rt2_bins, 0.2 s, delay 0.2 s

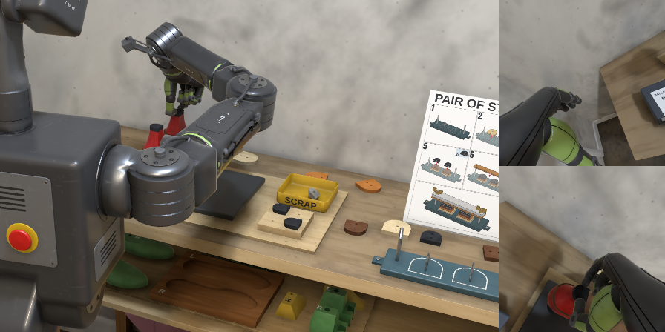R 638 -75 164, -4 4 -100, 98 -21 -5, 11, tips 17 29 106, 17 64 108, 6 45 63, -10 43 56, -22 41 51. L 504 270 296, 0 0 -100, -100 0 0, 96, tips 15 12 123, 21 -106 124, 4 -106 125, -13 -107 122, -28 -104 102. Base. Camera -855 -495 768, 89 15 -43, 18 -98 5

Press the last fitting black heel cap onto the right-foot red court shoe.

0 128 128 132 128 128 128 255 128 127 129 127 129 128 128 128 128 128 128 128 128 128 128 128 128 128 128 128 128 0 128 128 128 128 128 128 128 128 128 128 128 128 128 128 128 128 128 128
